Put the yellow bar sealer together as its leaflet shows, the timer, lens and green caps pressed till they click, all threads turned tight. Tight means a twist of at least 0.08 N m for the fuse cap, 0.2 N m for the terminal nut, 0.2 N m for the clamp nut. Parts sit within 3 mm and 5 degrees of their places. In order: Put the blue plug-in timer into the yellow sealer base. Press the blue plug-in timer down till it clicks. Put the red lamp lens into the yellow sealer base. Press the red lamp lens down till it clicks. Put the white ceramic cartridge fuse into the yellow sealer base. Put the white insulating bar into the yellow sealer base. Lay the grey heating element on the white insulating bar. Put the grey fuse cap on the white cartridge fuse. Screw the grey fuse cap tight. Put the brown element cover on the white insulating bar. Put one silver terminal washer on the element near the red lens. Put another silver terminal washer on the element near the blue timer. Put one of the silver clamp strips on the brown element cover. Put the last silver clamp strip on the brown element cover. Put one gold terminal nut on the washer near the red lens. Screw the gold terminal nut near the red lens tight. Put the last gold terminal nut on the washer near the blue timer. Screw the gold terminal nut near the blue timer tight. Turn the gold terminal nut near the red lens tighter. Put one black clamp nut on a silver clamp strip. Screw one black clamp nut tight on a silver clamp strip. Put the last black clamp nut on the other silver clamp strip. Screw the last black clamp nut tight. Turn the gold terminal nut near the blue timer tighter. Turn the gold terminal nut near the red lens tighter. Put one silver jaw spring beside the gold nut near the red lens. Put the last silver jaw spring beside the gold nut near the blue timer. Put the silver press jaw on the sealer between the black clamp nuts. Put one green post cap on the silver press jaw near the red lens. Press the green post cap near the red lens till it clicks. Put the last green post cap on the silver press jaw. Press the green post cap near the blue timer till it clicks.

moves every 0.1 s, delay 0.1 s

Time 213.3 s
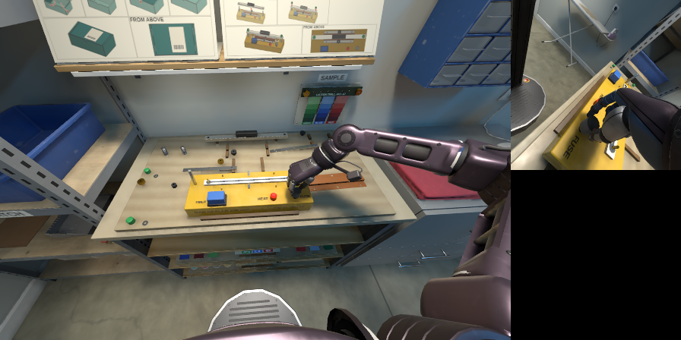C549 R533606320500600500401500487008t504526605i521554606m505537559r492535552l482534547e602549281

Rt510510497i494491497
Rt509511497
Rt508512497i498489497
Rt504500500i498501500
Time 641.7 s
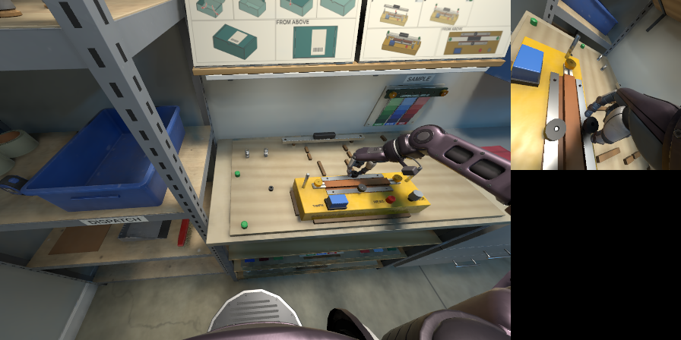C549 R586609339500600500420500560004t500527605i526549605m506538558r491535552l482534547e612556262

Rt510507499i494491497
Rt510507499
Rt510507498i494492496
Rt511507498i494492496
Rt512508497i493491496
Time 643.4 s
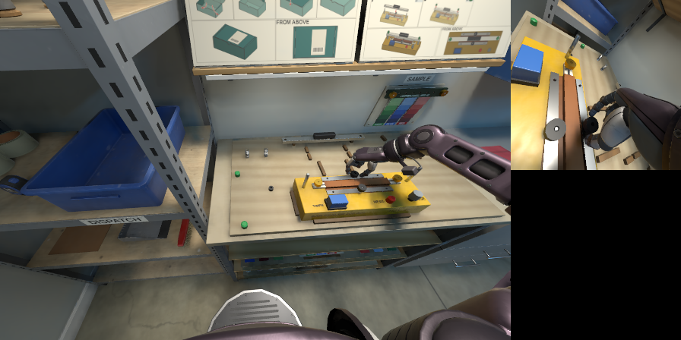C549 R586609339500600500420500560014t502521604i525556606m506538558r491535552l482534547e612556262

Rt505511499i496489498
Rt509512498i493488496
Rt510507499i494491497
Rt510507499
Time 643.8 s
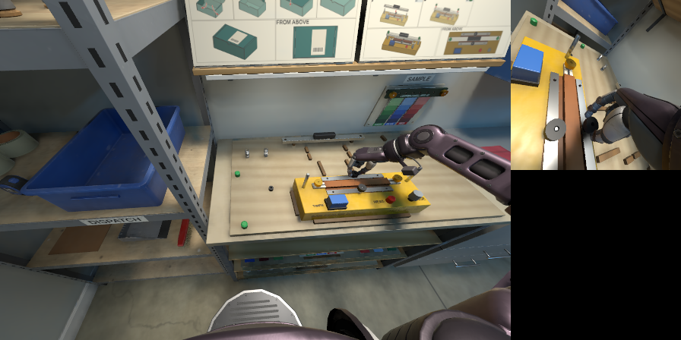C549 R586609339500600500420500560004t502527604i525550605m506538558r491535552l482534547e612556262

Rt510507499i494492497
Rt511507498
Ri493492496
Rt512509497i494491496
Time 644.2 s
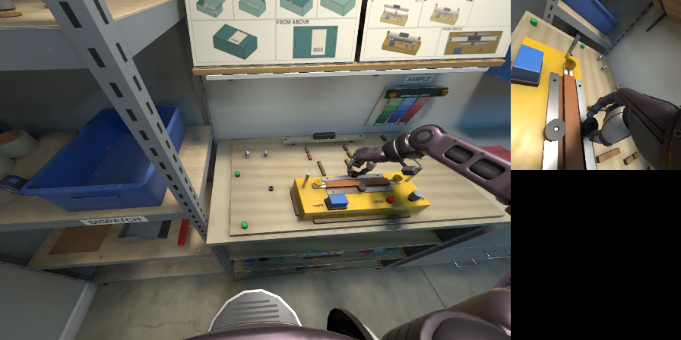C549 R586609339500600500420500560008t505525604i522552606m506538558r491535552l482534547e612556262

Rt511510497i494490496
Rt510512496i495489496
Rt509512496
Rt504500500i497501500
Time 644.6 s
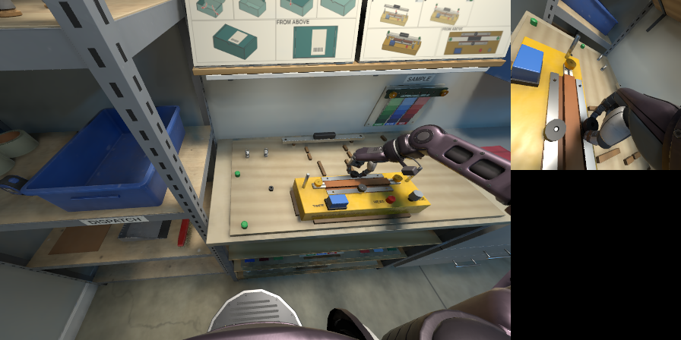C549 R586609339500600500420500559012t513522604i513554605m506538558r491535552l482534547e612556262

Rt503497500i499504500
Rt501496500i499505500
Rt497497500i503503500
Rt490499500i509500500
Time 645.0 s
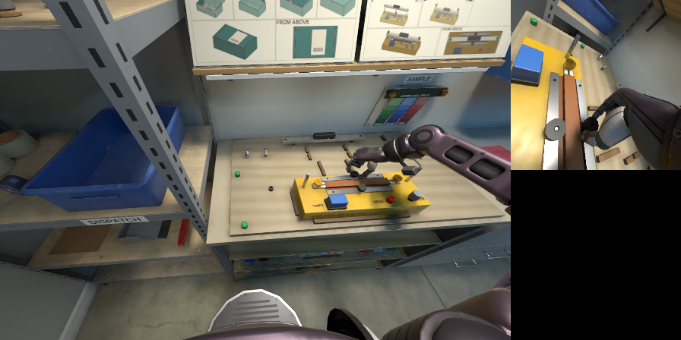C549 R586609339500600500420500560017t515519604i513559605m506538558r491535552l482534547e612556262

Rt485504500i514496500
Rt485507500i513493500
Rt493508499i507492499
Rt502510499i499490498
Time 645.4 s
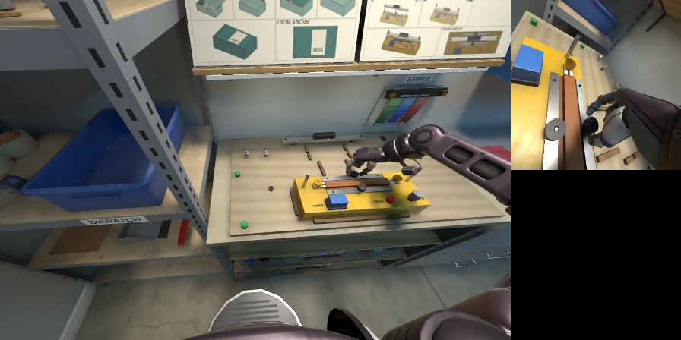C549 R586609339500600500420500560009t498524605i528553605m506538558r491535552l482534547e612556262

Rt509512498i494488497
Rt511508500i493490498
hold
Rt510507499i494492497
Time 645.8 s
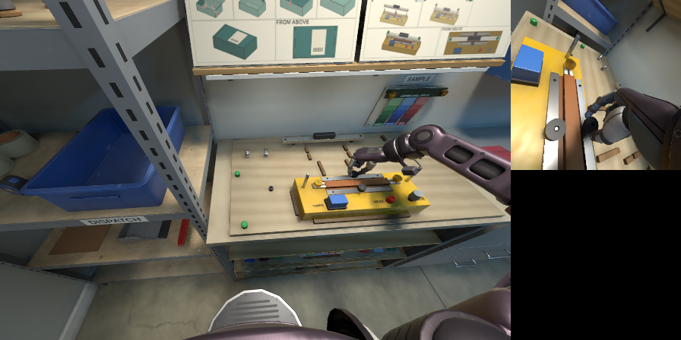C549 R586609339500600500420500560005t502527605i525550606m506538558r491535552l482534547e612556262

Rt510508498i494492496
Rt511508498i493492496
Rt511509497i493491496
Rt512510497i494490496
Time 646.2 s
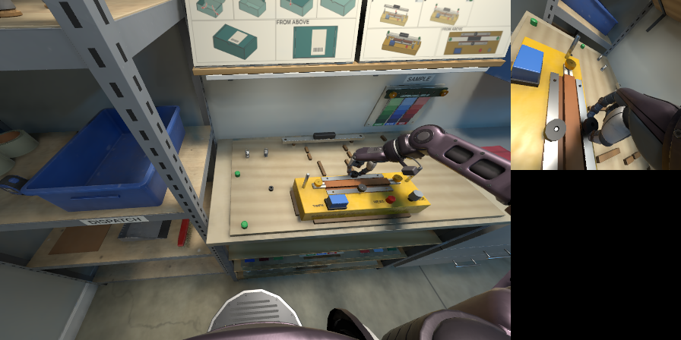C549 R586609339500600500420500559009t505524605i520553606m506538558r491535552l482534547e612556262

Rt511511496i495489496
Rt510512496
Rt505500500i497500500
Rt503498500i498502500
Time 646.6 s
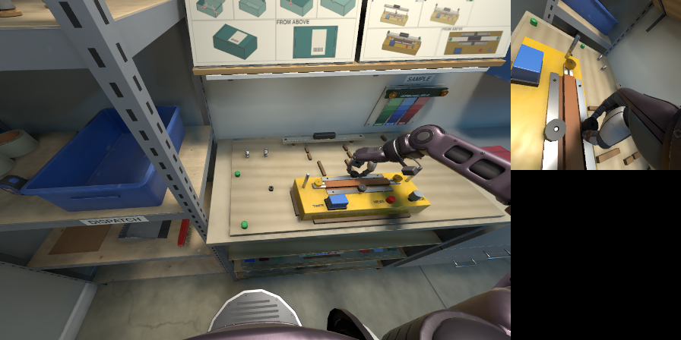C549 R586609339500600500420500559012t513522604i513555605m506538558r491535552l482534547e612556262

Rt502496500i499505500
Rt499496499i501503499
Rt493498500i507502500
Rt487502500i513498500
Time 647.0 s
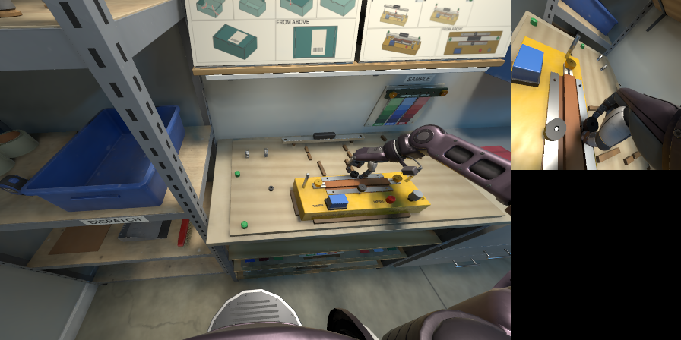C549 R586609339500600500420500560018t513518604i514559605m506538558r491535552l482534547e612556262

Rt485506500i514494500
Rt490508500i509492500
Rt498510500i501491499
Rt506512499i495489498
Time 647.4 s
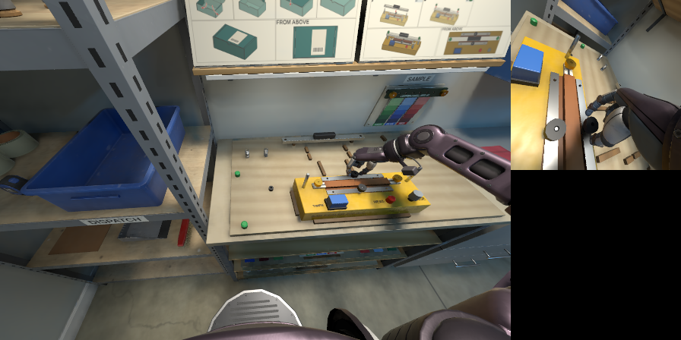C549 R586609339500600500420500560007t499525604i527551605m506538558r491535552l482534547e612556262

Rt509512498i493488496
Rt510507499i494491497
Rt510507499
Rt510507499i494492497
Rt511507498i494492496
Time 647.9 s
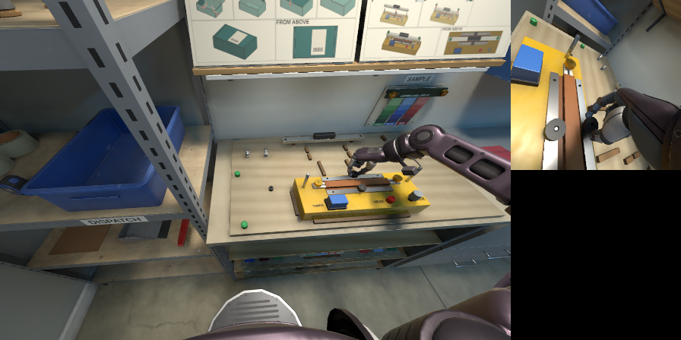C549 R586609339500600500420500560005t502527604i524550605m506538558r491535552l482534547e612556262

Rt511508497i493491496
Rt512509497i494491496
Rt511510496i494490496
Rt510512496
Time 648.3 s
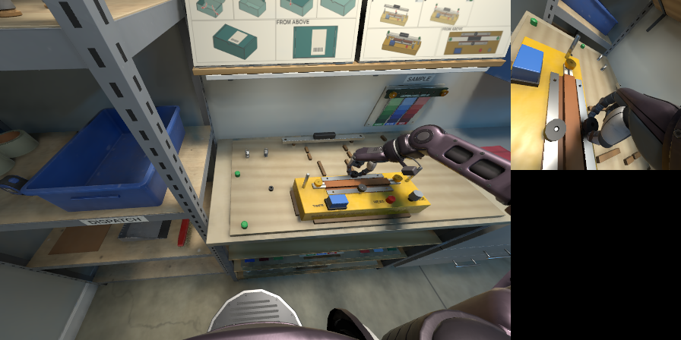C549 R586609339500600500420500559010t508523604i518553606m506538558r491535552l482534547e612556262

Rt508513496
Rt504499500i498501500
Rt503496500i498504500
Rt501495500i498504500
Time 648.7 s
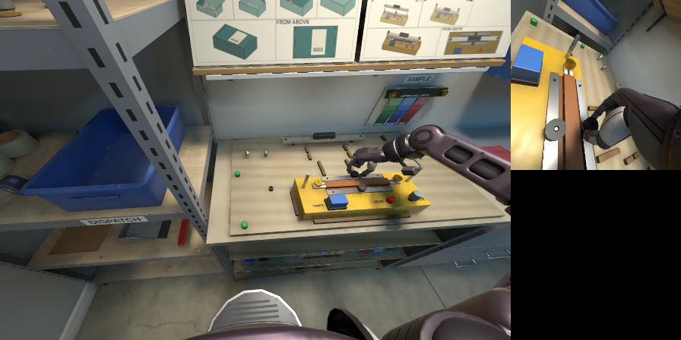C549 R586609339500600500420500560013t514522604i513556605m506538558r491535552l482534547e612556262

Rt495497500i503503500
R499500500t489500500i510499500
Rt485505500i515495500
Rt487507500i513494500
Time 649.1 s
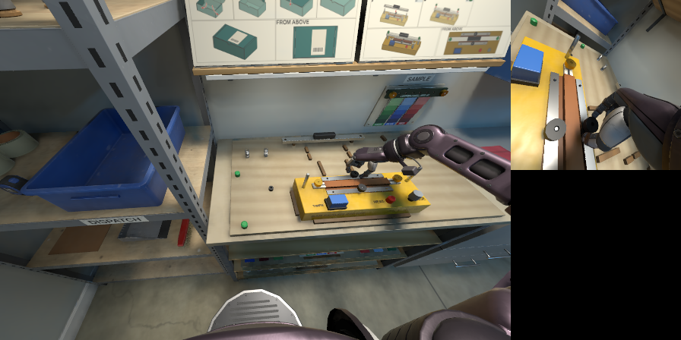C549 R586609339500600500420500560017t508518604i519558606m506538558r491535552l482534547e612556263

Rt495509500i505492499
Rt503511499i497490498
Rt509512499i493487497
Rt510508499
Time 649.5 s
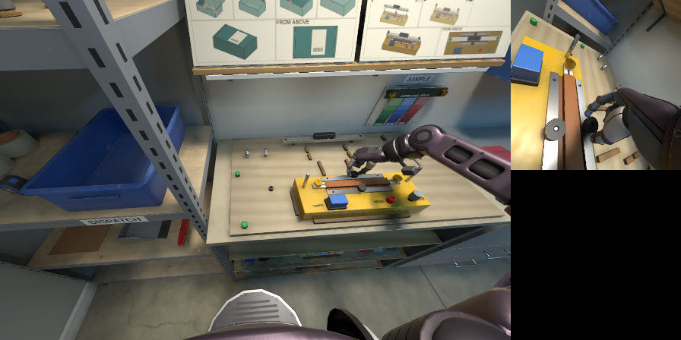C549 R586609339500600500420500560004t500527604i526550605m506538558r491535552l482534547e612556263

Rt510507499i494491497
hold
Rt510507498i493492496
Rt511508498i493492496
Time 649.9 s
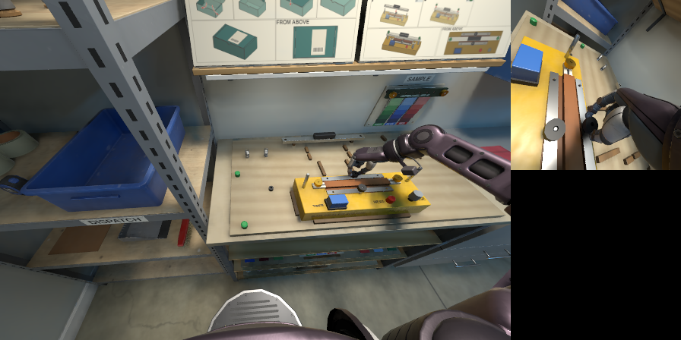C549 R586609339500600500420500560005t503526604i524550606m506538558r491535552l482534547e612556263

Rt512509497i493492496
Rt512510497i494491496
Rt511511496i495489496
hold
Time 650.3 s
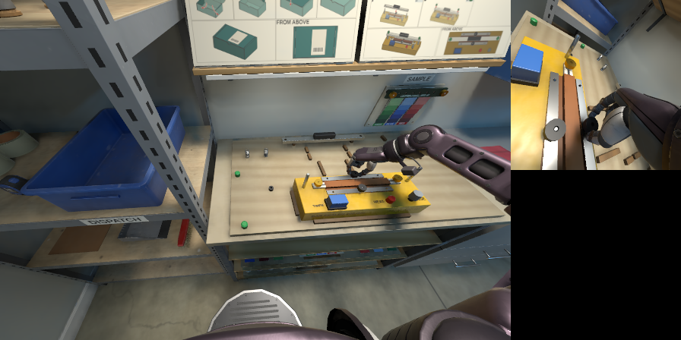C549 R586609339500600500420500559011t509523605i517554605m506538558r491535552l482534547e612556263

R499499499t505500500i497500500
Rt503497500i498503500
Rt502496500i499505500
Rt498497500i502503500
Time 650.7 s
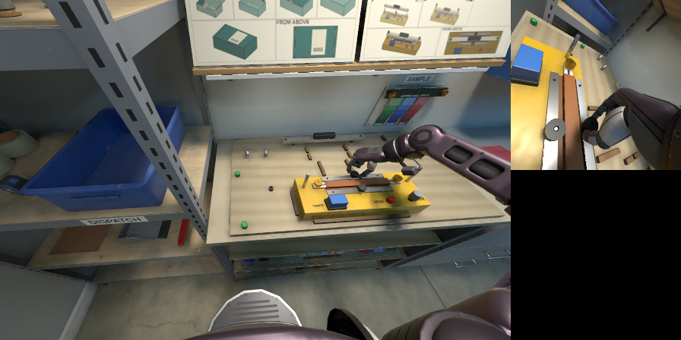C549 R586609339500600500420500560014t515520604i513556606m506538558r491535552l482534547e612556262

Rt491499500i508501500
Rt486503500i513497500
Rt485506500i513494500
Rt492508499i508493499
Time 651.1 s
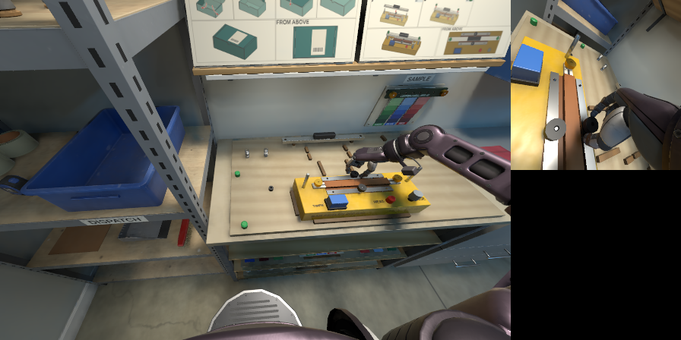C549 R586609339500600500420500560016t505520605i522557606m506538558r491535552l482534547e612556262

Rt500510499i500491498
Rt507512499i494488497
Rt509512499i493488497
Rt510507500i495491498
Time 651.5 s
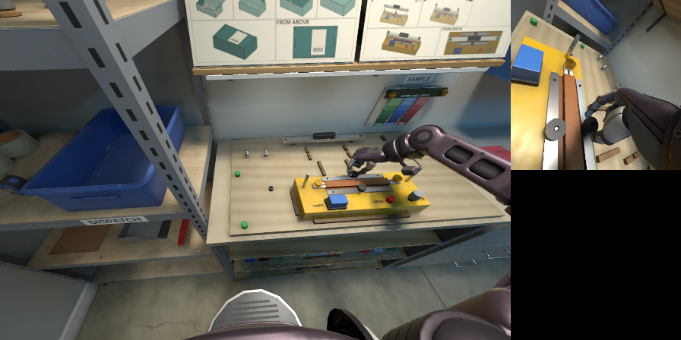C549 R586609339500600500420500560004t501527604i526550605m506538558r491535552l482534547e612556262

Rt510507499i495492497
Rt510507498i494492496
Rt511507497i493492496
Rt511508497i493491496
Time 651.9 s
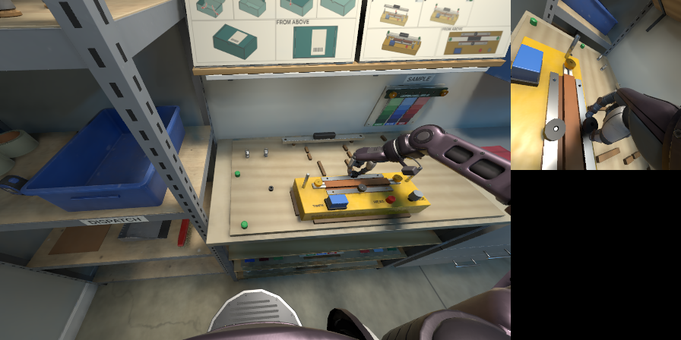C549 R586609339500600500420500560006t503526604i523551605m506538558r491535552l482534547e612556262

Rt512509497i494491496
Rt511511497i495490497
Rt510512497i496489497
hold
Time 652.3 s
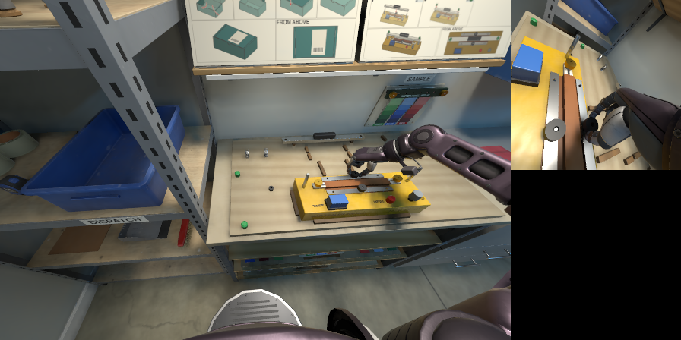C549 R586609339500600500420500559011t510522604i516554606m506538558r491535552l482534547e612556262

Rt504498500i498502500
Rt502495500i498504500
Rt500495499i500504499
Rt494497499i505502499
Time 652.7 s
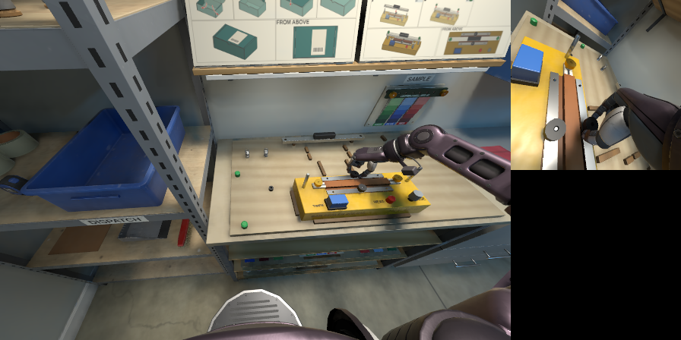C549 R586609339500600500420500560016t515520605i512557606m506538558r491535552l482534547e612556262

Rt488502500i511499500
Rt485506500i514495500
Rt489508500i511493500
Rt497509500i504492499
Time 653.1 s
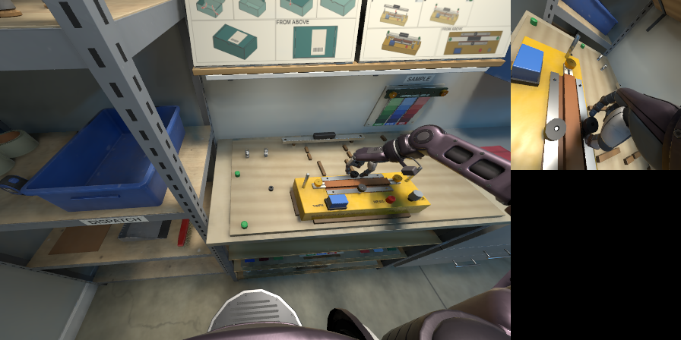C549 R586609339500600500420500560014t502521604i525556605m506538558r491535552l482534547e612556262

Rt504511499i496489498
Rt509512499i493488497
Rt510507499i494491497
Ri494491497
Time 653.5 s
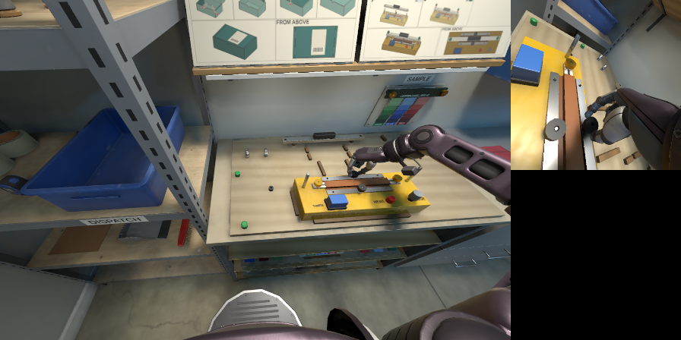C549 R586609339500600500420500560004t502527604i525549605m506538558r491535552l482534547e612556262

Rt510507499i494492497
R499500499t510508498i493492496
Rt511508497
Rt512509497i494491496
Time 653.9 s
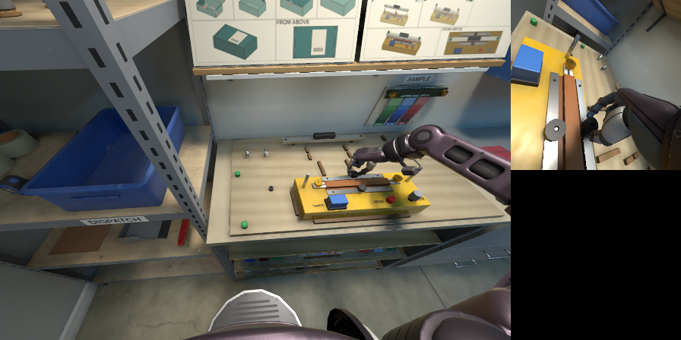C549 R586609339500600500420500559008t505525604i521552605m506538558r491535552l482534547e612556263

Ri494490497
Rt511511497
hold
Rt504499500i497501500
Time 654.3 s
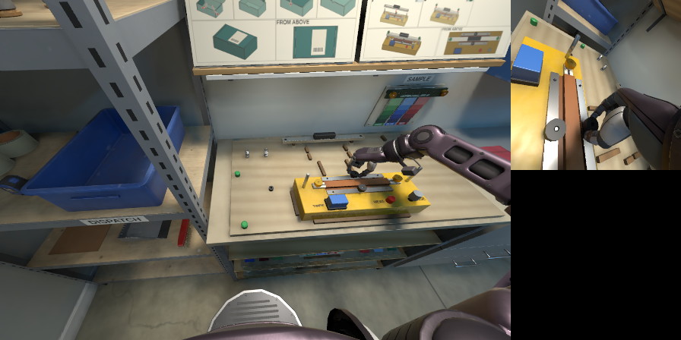C549 R586609339500600500420500559011t513523605i514555606m506538558r491535552l482534547e612556262

Rt502496500i498503500
Rt501495499i499504499
Rt497497499i503503499
Rt490500500i509500500
